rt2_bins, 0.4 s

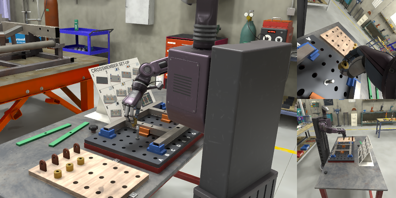R 397 -36 122, 0 1 -100, -27 96 1, 18, tips 12 24 104, 20 55 105, 4 53 105, -8 36 47, -18 35 43. Base. Camera -511 719 588, 70 -64 -31, -67 -74 3

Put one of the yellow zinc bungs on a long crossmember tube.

0 116 56 128 129 129 128 245 128 128 128 128 128 128 128 128 128 128 128 128 128 128 128 128 128 128
